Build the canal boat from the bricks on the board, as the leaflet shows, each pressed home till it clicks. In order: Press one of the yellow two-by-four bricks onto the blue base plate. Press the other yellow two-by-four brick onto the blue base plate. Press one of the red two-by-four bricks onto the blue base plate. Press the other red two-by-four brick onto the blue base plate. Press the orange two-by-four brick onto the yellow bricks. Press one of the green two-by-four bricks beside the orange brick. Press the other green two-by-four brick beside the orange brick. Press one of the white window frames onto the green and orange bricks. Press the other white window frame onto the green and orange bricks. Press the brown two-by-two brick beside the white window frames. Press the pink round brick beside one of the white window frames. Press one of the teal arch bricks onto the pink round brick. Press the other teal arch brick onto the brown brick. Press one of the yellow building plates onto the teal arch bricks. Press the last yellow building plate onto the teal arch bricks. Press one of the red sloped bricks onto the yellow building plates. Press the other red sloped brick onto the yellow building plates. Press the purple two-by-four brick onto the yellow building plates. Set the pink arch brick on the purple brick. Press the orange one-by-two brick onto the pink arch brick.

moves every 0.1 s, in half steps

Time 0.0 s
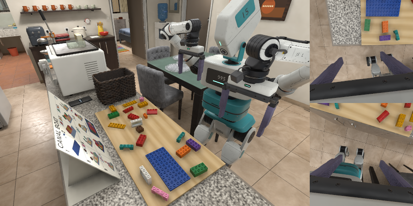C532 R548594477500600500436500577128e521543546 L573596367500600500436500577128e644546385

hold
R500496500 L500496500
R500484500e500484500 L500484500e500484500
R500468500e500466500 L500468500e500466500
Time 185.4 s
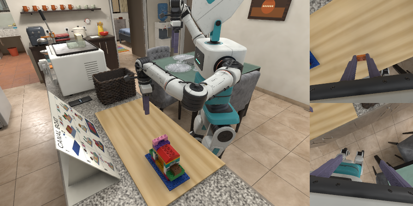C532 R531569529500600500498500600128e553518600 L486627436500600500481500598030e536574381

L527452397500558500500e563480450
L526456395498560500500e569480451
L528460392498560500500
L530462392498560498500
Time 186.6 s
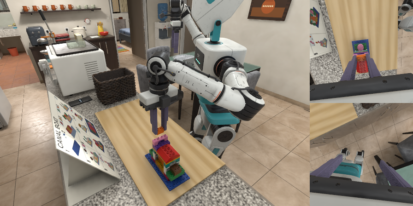C532 R531569529500600500498500600128e553518600 L503607374500600501585500553030e570571362

hold
hold
L501510496
L502518490
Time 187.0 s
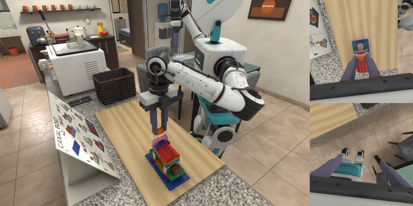C532 R531569530500600500498500600128e553518600 L503608374500600500585500552030e570571362

L502520490
L501516496
L500512500
L498508502
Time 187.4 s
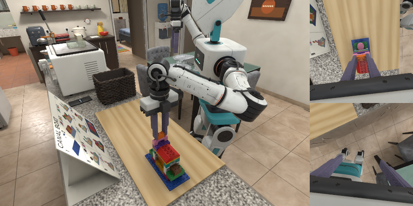C532 R531569530500600500498500600128e553518600 L503611373500600500585500552030e572571362

hold
hold
L500506500
L500510500
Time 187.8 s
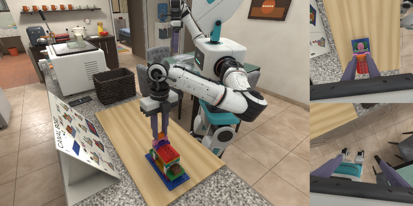C532 R531569530500600500498500600128e553518600 L503612373500600500585500552030e572572362

L500510500
L500508500
L500506500500500500500
hold
L500504500
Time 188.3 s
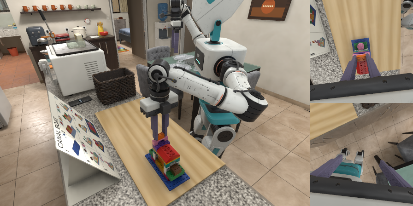C532 R531569530500600500498500600128e553518600 L503612373500600500585500552030e572572362

L500502500
hold
hold
L500502500500500500536
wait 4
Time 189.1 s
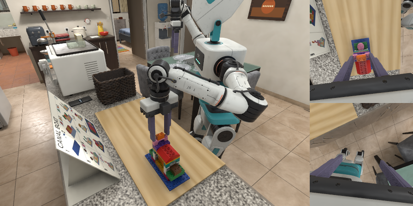C532 R531569530500600500498500600128e553518600 L503613373500600500585500552053e572572362

hold
L500486500
L500462500
L495448519e477480508
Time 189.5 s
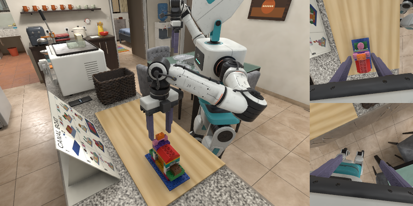C532 R531569529500600500498500600128e553518600 L503611373500600500585500552066e571571362

L485448549e467468511
L477456572e460468514
L473468585e454474517
L476484581e452478519
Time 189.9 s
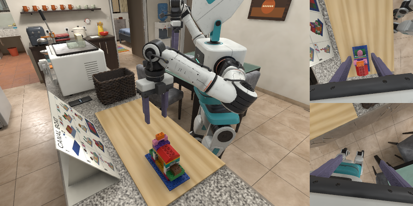C532 R531569530500600500498500600128e553518600 L499600384500600500585500552066e563565365

L481496564
L488500540
L495502517
L499502504
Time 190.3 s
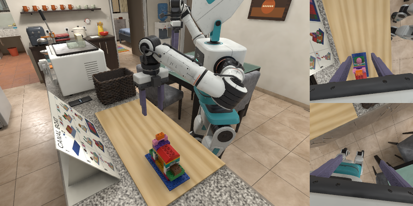C532 R531569530500600500498500600128e553518600 L496599396500600500585500552066e558563368

L500500500
hold
hold
hold
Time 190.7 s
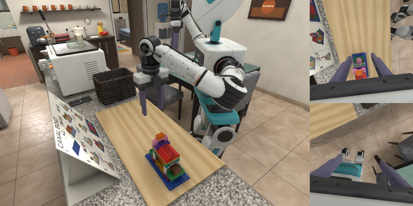C532 R531569530500600500498500600128e553518600 L496599396500600500585500552066e558563368

hold
hold
hold
hold
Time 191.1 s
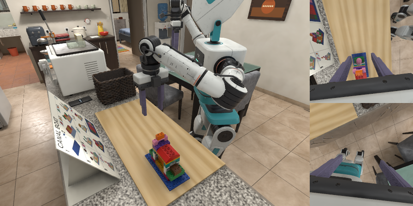C532 R531569530500600500498500600128e553518600 L496599396500600500585500552066e558563368

done
